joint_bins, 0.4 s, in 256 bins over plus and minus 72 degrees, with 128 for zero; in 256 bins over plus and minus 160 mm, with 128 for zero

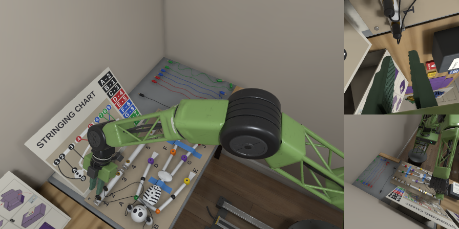R joints -11 55 70 40 54 81, 1041 326 106, 3 53 -85, -100 6 0, 21. Torso joints 548. Base. Camera 647 474 979, 28 -54 -80, -89 -46 0

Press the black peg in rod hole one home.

121 130 121 90 131 158 52 128 128 128 128
